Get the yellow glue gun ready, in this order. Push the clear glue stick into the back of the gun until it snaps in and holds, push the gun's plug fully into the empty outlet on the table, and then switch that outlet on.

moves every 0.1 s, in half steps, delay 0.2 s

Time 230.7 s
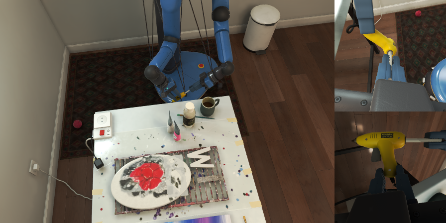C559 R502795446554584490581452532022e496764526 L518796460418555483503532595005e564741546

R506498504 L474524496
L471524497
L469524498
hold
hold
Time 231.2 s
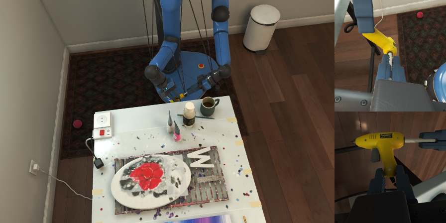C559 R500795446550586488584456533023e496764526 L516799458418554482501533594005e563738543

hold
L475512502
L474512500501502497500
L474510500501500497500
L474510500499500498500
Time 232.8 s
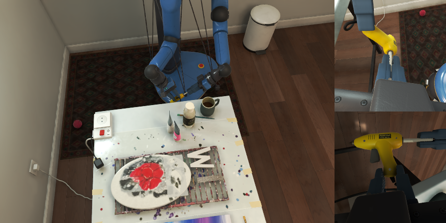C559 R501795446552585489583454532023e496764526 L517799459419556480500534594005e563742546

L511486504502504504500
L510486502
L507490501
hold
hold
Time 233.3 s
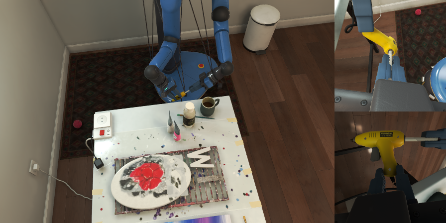C559 R502794447555583490581451532022e496764526 L520796460419557484503532595005e564742547

hold
L498502501496498502500
L499504503496496502500
L499506503496496502500
L499508503496496502500
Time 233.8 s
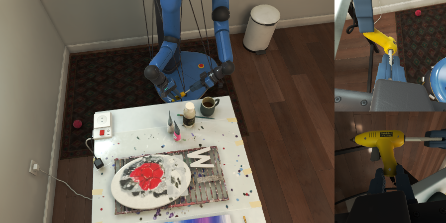C559 R502795446554584490581451532022e496764526 L520795461419556482502533594005e564743549

L496510500496496502500
L490514498
L486514497
L486514497
L488512497
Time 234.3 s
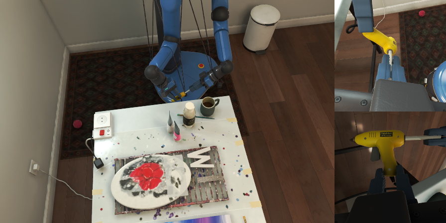C559 R502795446554584489581452533022e496764526 L519797461419555479500535594005e564744550

L488512497
L490510498
hold
hold
hold
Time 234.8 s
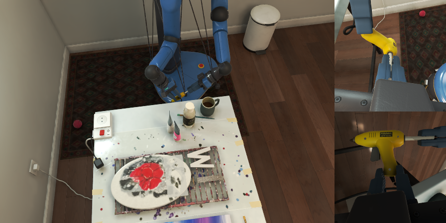C559 R502795446553584489582452533022e496764526 L517798460419555479499535594005e563744549

L493508499
L488512497
L485514496
L485514496
L485514496498498501500
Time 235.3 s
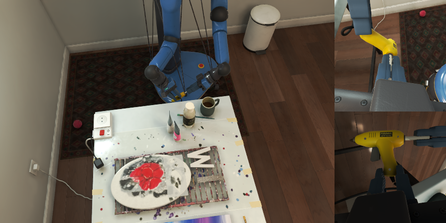C559 R502795446553584489582452533022e496764526 L515800460419555479500535594005e562743548

L488514497499498503500
hold
L491510500
hold
hold
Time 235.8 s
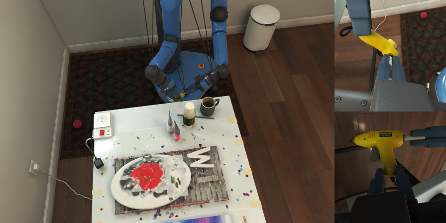C559 R502795446552585489582454533022e496764527 L514801459418553478498535594005e562742546

hold
L498504501500500496500
L503498503502502495500
L507496501504502494500
L509494500504502494500
hold
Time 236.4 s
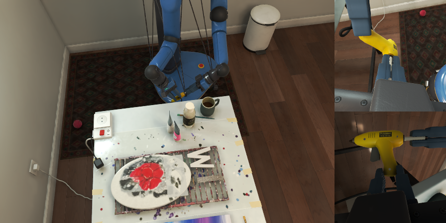C559 R502795447554584490581452532022e496764526 L515800459420556480501534594005e562742547

L504500500
L502500499500500500500
hold
L500502500
L497506499497498503500
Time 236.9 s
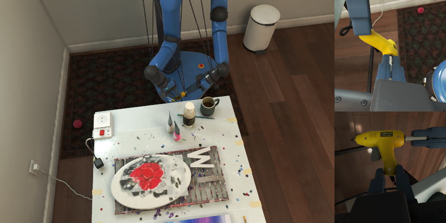C559 R502795447555583490581451532022e496764526 L515799460421558482502533594005e562742547

L492510497495498504500
L488512497496498506500
L486514497498496505500
hold
hold
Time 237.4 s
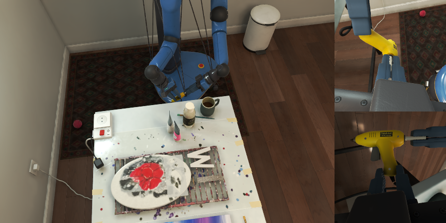C559 R502795446552585489582454533022e496764526 L514801459418554479499535594005e562742546

L496504500499500498500
L498502501500502496500
L503498501502502495500
L503498501504502494525
hold
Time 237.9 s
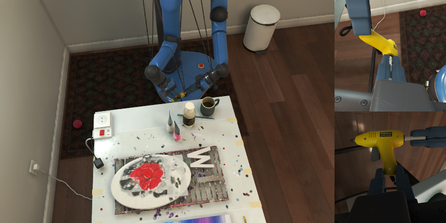C559 R502795446553584489582452533022e496764526 L515800459420556480500534594005e562742547

L500502500
hold
hold
hold
hold
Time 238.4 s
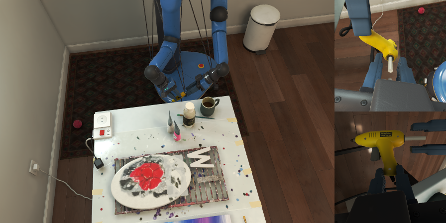C559 R502795447554583490581451532022e496764526 L515800459420557481501533594030e562742547

hold
L502502499
L507496501
L518488505
L534476509
L549464512
L554458514
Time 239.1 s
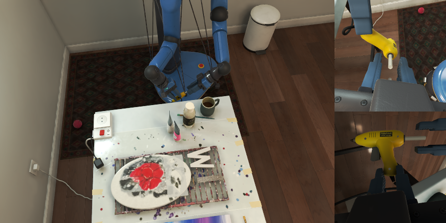C559 R502795447554583490581451532022e496764526 L521795461421557481501533594030e563744549

L554462514
L539474509
L522486506
L510494502
L502498499
